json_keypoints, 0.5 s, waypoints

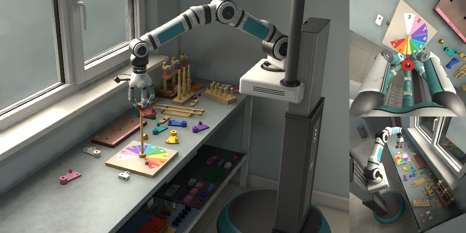R 498 531 1007, -1 0 -100, -35 -94 0, 26, tips 0 -20 146, 19 -6 147, 12 18 147, -12 17 147, -20 -6 147. Base. Camera -556 2267 1865, 42 -81 -41, -89 -46 0
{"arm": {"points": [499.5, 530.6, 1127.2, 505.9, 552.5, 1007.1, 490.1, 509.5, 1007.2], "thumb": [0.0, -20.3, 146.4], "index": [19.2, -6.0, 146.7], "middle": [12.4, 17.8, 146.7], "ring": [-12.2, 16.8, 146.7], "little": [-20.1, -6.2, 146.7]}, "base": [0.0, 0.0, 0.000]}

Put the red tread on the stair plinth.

{"arm": {"points": [499.5, 530.6, 1121.2, 503.7, 546.4, 1001.2, 492.3, 515.6, 1001.2], "thumb": [0.0, -23.3, 145.4], "index": [12.2, -4.0, 143.7], "middle": [13.4, 19.7, 146.7], "ring": [-7.2, 9.8, 142.7], "little": [-22.1, -7.2, 146.7]}, "base": [0.6, 0.3, 0.000]}
